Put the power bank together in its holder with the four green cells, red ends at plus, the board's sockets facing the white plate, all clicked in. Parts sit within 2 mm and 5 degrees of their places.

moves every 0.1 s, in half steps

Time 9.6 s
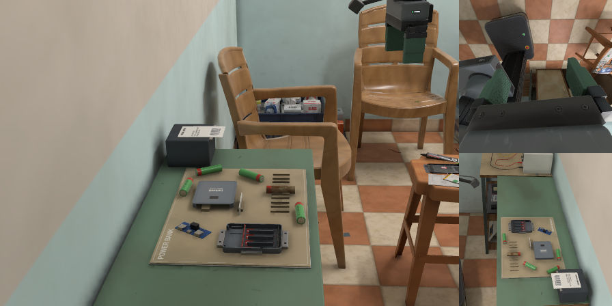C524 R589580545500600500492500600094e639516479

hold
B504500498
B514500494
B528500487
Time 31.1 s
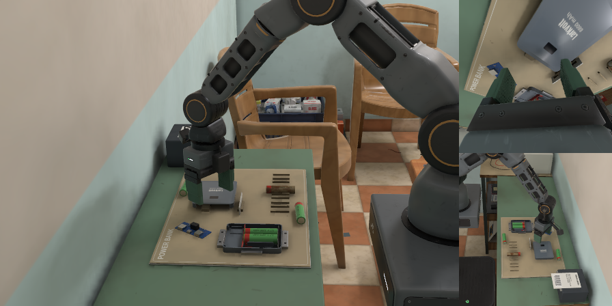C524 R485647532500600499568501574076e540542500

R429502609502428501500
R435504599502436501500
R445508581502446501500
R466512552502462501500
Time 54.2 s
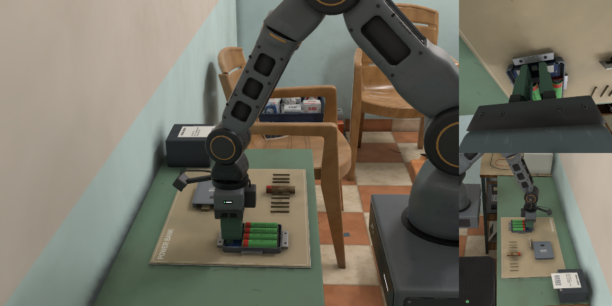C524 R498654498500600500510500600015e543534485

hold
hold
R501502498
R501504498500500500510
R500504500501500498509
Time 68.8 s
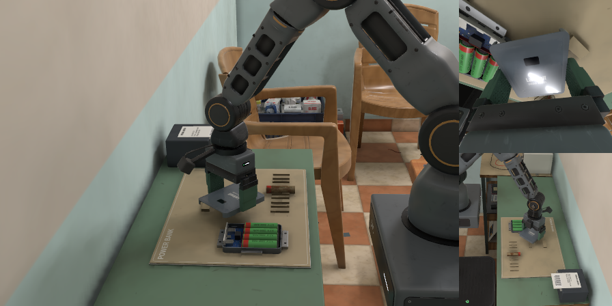C524 R499647519500600500441500581090e548533493

R540500398498592499500
R536500410500582500500
R530504426500572500500
R519508452498548499500
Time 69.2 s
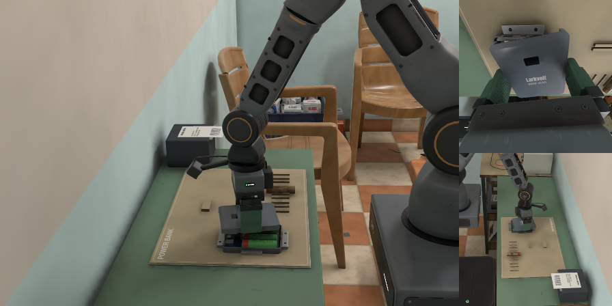C524 R506647502500600501491499600090e551528484

R509510477497526500500
R503506492
R501502498500504500500
hold
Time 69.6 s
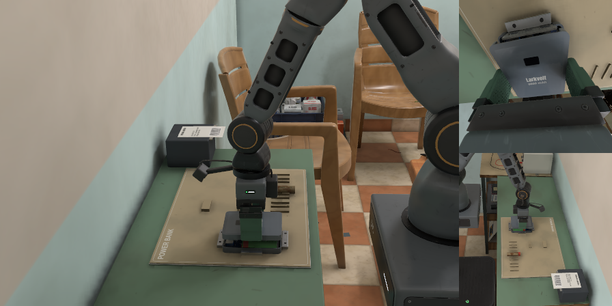C524 R508649497500600500509500600090e551528483

hold
R499506502
R499514502
R500518500
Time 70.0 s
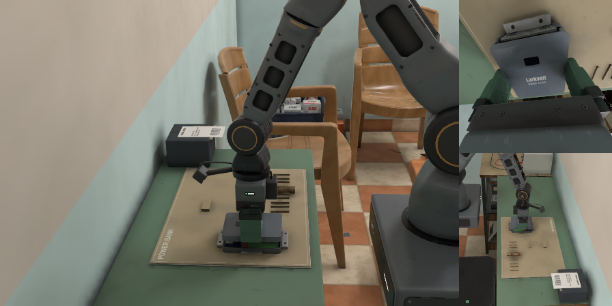C524 R508650497500600500510500600090e550528484

R500516500
R500514500
R500516500
R500518500
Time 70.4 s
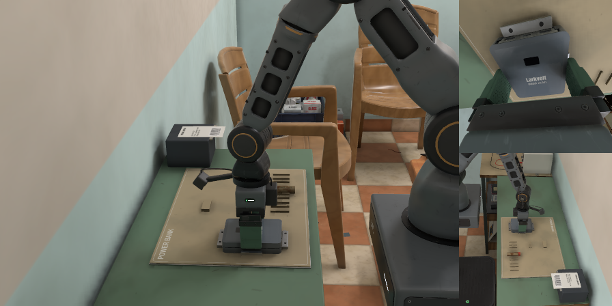C524 R508653497500600500510500600090e548530484

R500520500
R500520500500500500500
R500518500
R500510500
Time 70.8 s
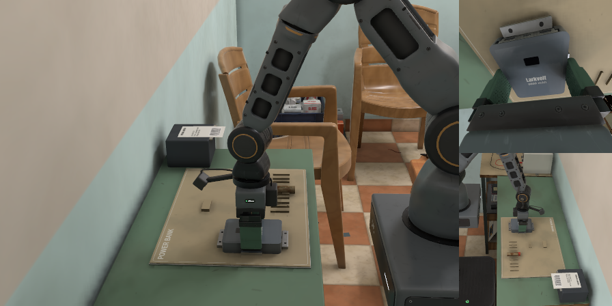C524 R508654497500600500510500600090e547530484

R500502500
R500498500
R500494500
hold
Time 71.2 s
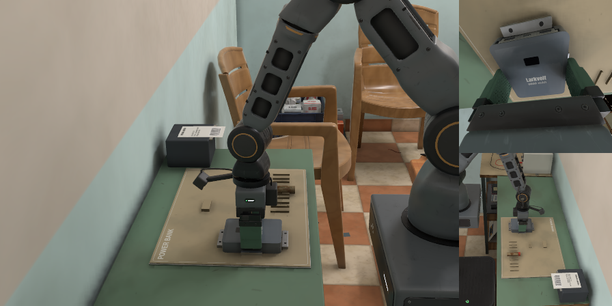C524 R508653497500600500510500600090e548530484

hold
hold
R500502500
R500504500500500500510
hold
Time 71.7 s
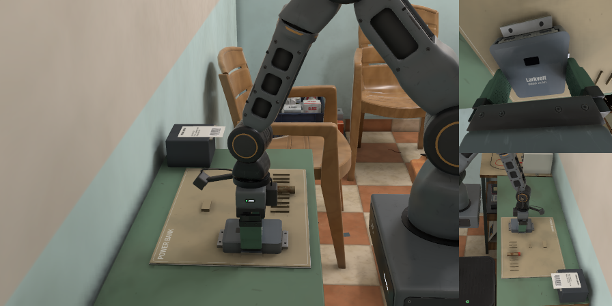C524 R508653497500600500510500600090e548530484

hold
hold
hold
hold
hold
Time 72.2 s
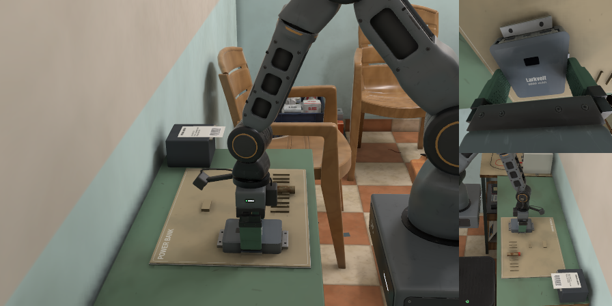C524 R508653497500600500510500600094e548530484

R500490500
R500474500
R500450500
R500432500
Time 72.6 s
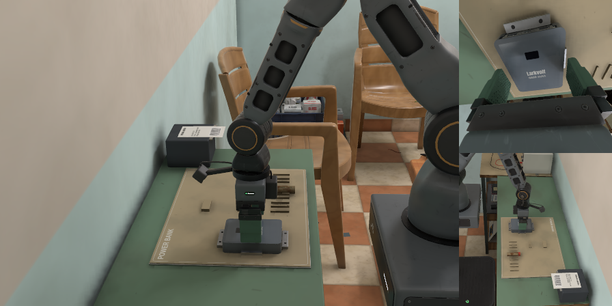C524 R508648497500600500510500600094e552527483

R500418500
R500414500
R499430502
R499454502
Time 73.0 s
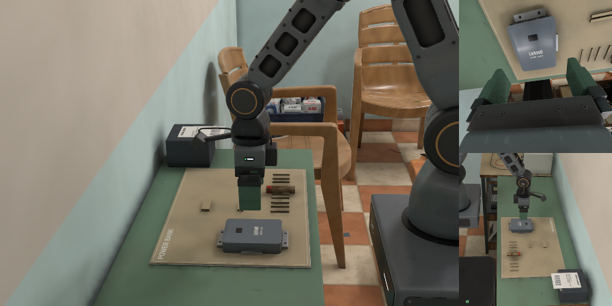C524 R508631497500600500510500600094e564520479

R499478502
R500494500
hold
hold
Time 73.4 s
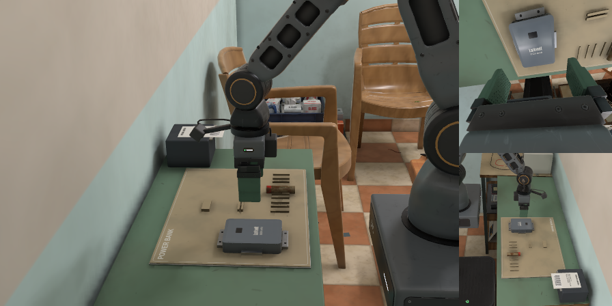C524 R508628497500600500510500600094e566520478

hold
hold
hold
hold
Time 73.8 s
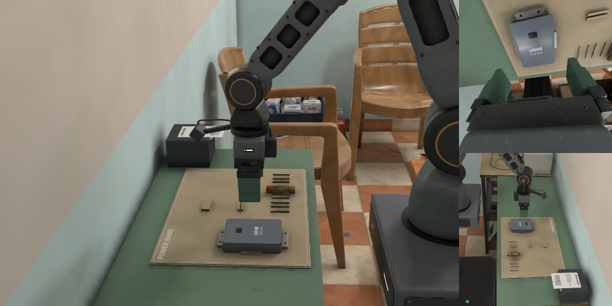C524 R508629497500600500510500600094e566520478

hold
hold
hold
hold
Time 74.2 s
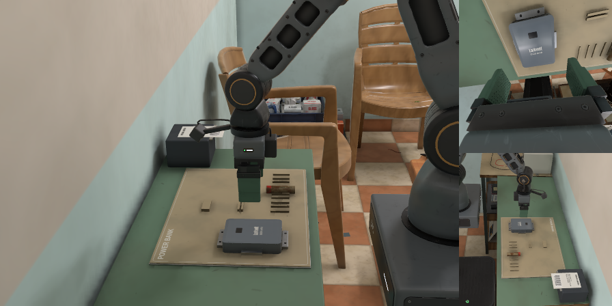C524 R508629497500600500510500600094e566520478

done
